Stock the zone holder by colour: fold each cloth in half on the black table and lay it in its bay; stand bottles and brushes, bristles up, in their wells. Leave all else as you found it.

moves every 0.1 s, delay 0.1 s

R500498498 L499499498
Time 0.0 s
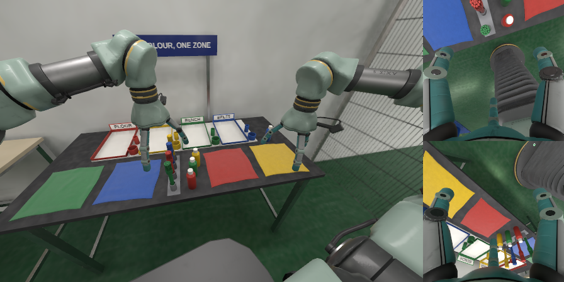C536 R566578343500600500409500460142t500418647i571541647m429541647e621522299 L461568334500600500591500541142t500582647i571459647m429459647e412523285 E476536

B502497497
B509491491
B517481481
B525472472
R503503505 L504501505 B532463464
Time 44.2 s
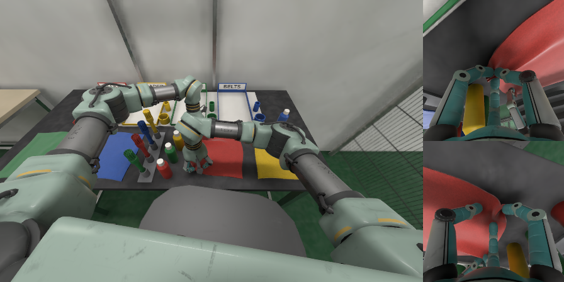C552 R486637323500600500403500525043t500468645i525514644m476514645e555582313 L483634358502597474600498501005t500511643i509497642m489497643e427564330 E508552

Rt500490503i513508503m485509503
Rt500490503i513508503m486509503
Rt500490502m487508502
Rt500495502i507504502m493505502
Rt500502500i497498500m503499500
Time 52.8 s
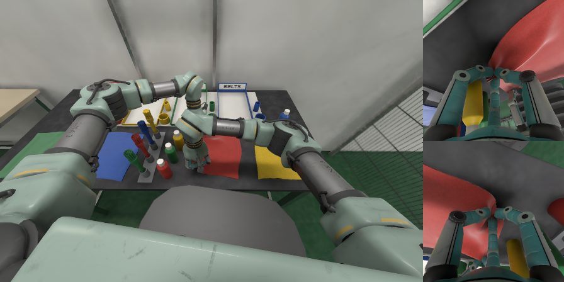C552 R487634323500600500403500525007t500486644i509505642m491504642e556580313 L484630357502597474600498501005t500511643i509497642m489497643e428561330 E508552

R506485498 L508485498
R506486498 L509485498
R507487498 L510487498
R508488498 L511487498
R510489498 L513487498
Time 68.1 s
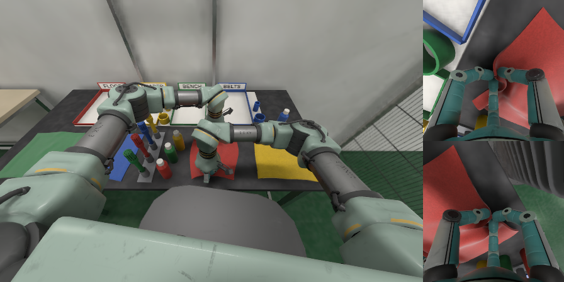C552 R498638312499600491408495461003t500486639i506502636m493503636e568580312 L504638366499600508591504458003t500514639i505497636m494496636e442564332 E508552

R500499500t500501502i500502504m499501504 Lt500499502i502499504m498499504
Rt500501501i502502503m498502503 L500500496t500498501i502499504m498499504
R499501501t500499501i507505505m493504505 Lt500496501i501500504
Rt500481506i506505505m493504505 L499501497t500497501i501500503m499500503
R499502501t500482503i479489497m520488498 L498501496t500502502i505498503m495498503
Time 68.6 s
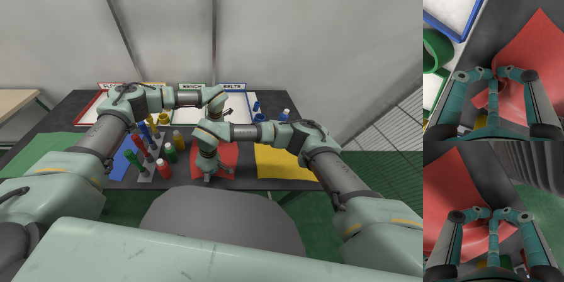C552 R498638312499600491408495461007t500485642i510505642m492505641e568580313 L505637366499600509591504458006t500513644i507495642m492494642e442564332 E508552

R500502502t500484502i479488496m518489498 L498502496t500505502i508497504m493497504
Rt500493502i492495499m506497501 L499503496t500507502i509496503m492496503
R504506502t500508502i509507499m492507501 L500503496t500505502i505498502m495498503
R505506502t500508502 Lt500505503i502499501m495498503
R503505502t500504501i505504499m494504501 L501503495t500501501i496503498m500501500
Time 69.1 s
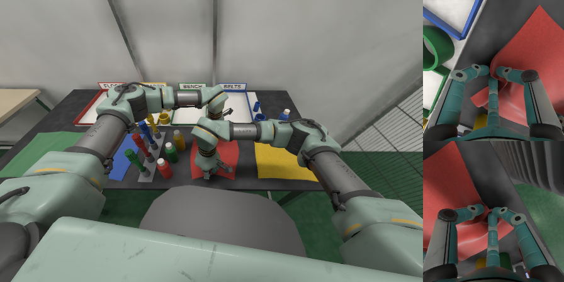C552 R498637313499600491408495461011t500476646i509505647m496503644e569579313 L505637365500600509591504458015t500514644i516491646m489493644e442564332 E508552

R500506501t500499499i487493496m507494498 Lt500492497i484510491m512508493
R499505501t500506496i475486488m517487491 L500503495500500500500t500484491i474515482m522515484
R500505502t500515491i468482478m526482480 L500502495t500482489i475514481m524516481
Rt500518490i468483474m527483476 Lt500483490
R503505503t500516492 L500502496
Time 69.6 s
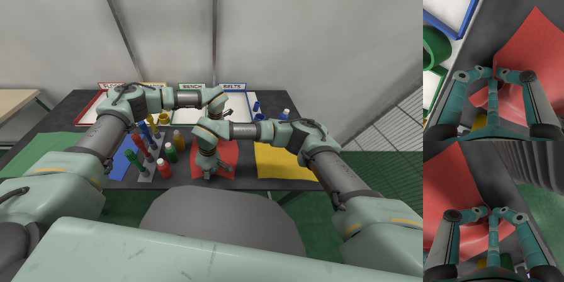C552 R498637314499600491408495460002t500482643i507500645m498500644e568579313 L505638365500600509591504458004t500510643i509495643m493494643e442564332 E508552

L500502496
R503505504 L500502496m522514483
R503505504 L500502496
hold
hold
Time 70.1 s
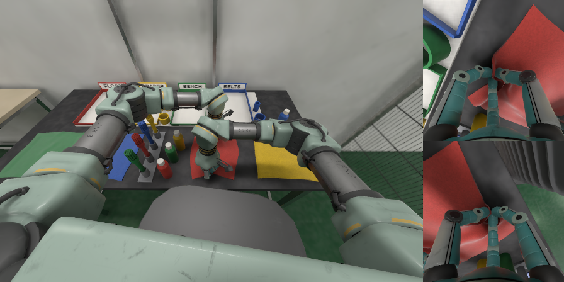C552 R498637314498600490408495460002t500483643i508500646m498500644e568579314 L505638364499600510591504458004t500510643i509495643m493494643e442564333 E508552

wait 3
R503504503
R503503503 L501500498
R503501503 L501498498
R503499502 L501496498
R503496501 L501494498
R503494500i467486473 L501492498
R502491499m527486477 L501490498
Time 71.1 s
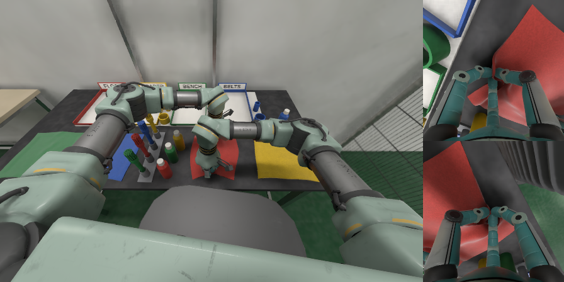C552 R498636314499600491408495460002t500483643i507499646m498500644e569578313 L505637363499600509591504458004t500510643i509495643m493494643e442563332 E508552

R501490498 L501488498
R501488497 L501488498
R501488498i467487473 L502488499
R502487498500499500500 L502487499500501500500
R503486499500498500500 L503486500
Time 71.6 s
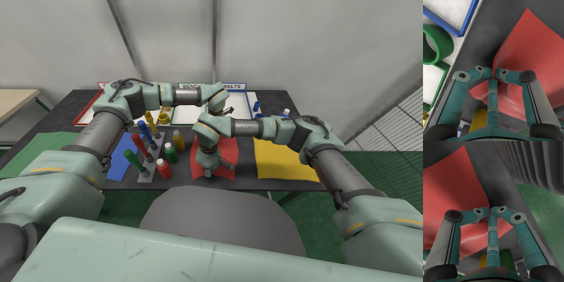C552 R498633314499600491408495460002t500482643i507498646m498499644e569576314 L505633363499600509591504458004t500510643i509495643m493494643e441560332 E508552

R504484498500497500500 L504484499500502500500
R506482499500496500500 L505482499500502500500
R508481499500496500500 L506480499500503500500
R509480498500496500500 L507479499500503500500
R510479498500497500500 L508479499500503500500
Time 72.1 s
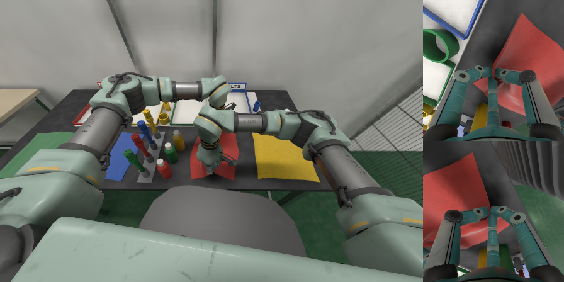C552 R500627314499600491410495456002t500482643i507498646m498499644e571571315 L507626363500600509590504456004t500510643i509495643m493494643e442556333 E508552

R511478499500497500500 L509478499
R512478499500496500500 L510478499500503500500
R513479499500496500500 L510479499
R513481498500496500500 L510480499500503500500
R513482499500497500500 L510481498
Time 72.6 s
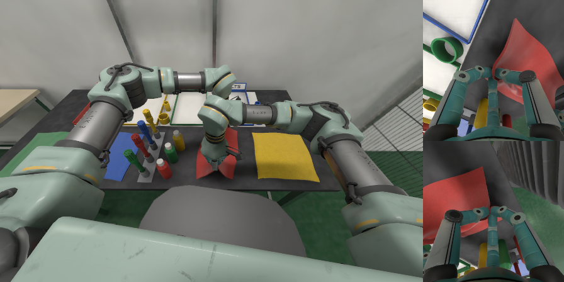C552 R505618314499600491412495452002t500482643i507498646m498499644e575565315 L510618363500600509588504452004t500510643i509495643m493494643e445550333 E508552

R513483499 L511482498500502500500
R515484499 L511483499
R517484499 L512484500
R518484498 L513485499e516496500
R520484499 L515485499e516495499
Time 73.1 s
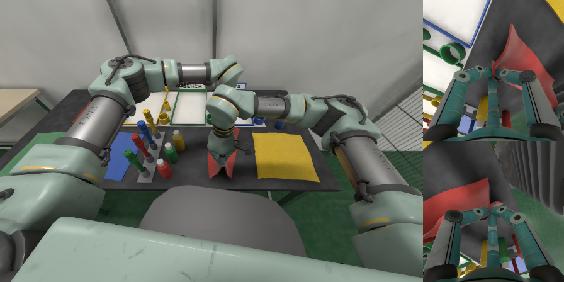C552 R511612314499600491414495450002t500482643i507498646m498499644e581560314 L515612363500600509587504451004t500510643i509495643m493494643e450546333 E508552

R520485499 L515485499e517495499
R521486499 L516485499e520493499
R521486498 L516485499e521495499
R521487499 L516486499
R520487499 L515488499
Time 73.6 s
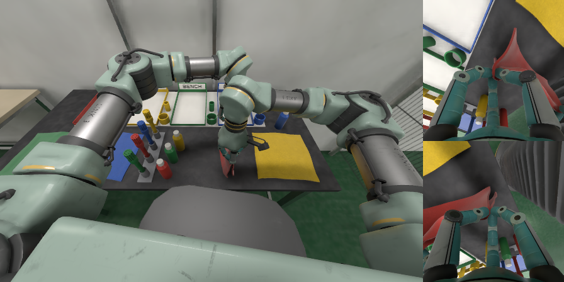C552 R519607313499600491414495450002t500482643i507498646m498499644e589556312 L521607363500600509587504451004t500510643i509495643m493494643e456544332 E508552

R519489499 L514489499
R517490499500500499500 L512490498
R514492499 L510491499
R511493499 L508493499
R507495499 L505495499
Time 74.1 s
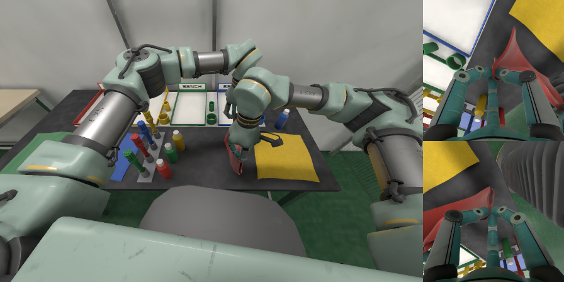C552 R526603314500600491414495450002t500482643i507498646m498499644e594553310 L526603364500600509587504451004t500510643i509495643m493494643e460542332 E508552

hold
hold
hold
hold
hold
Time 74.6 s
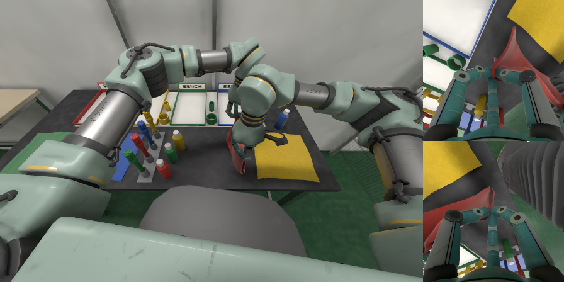C552 R528602314500600491414496450002t500482643i507498646m498499644e596552309 L527602364500600509587504451004t500510643i509495643m493494643e462541331 E508552

hold
L498499499
R498499499
hold
hold
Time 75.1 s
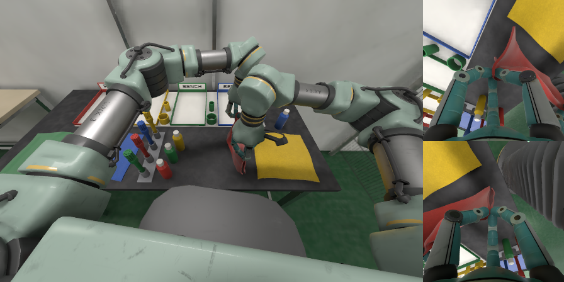C552 R527602314500600491414496450002t500482643i507498646m498499644e596552309 L527602364500600509587504451004t500510643i509495643m493494643e462541331 E508552

hold
hold
hold
hold
hold
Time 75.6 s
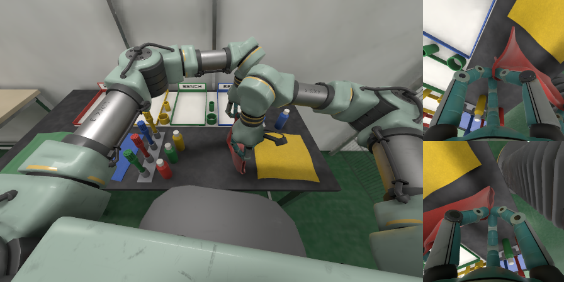C552 R527602314500600491414496450002t500482643i507498646m498499644e596552309 L527602364500600509587504451004t500510643i509495643m493494643e462542331 E508552

hold
hold
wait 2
R499502498 L498502499
R497506498 L497506499
R495510498 L495510499
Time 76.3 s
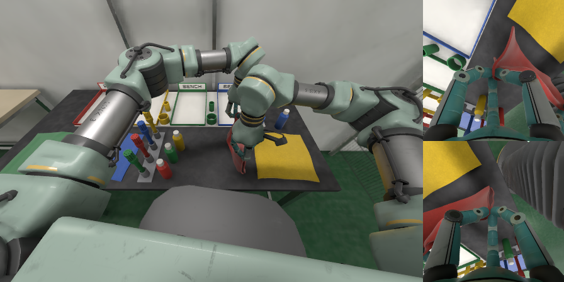C552 R527603314500600491414496450002t500482643i507498646m498499644e596553309 L527603364500600509587504451004t500510643i509495643m493494643e462542332 E508552

R494512498 L493511499
R492512499 L492512499
R491511499 L491511499
R490510499 L490510499
R488509498 L488509499
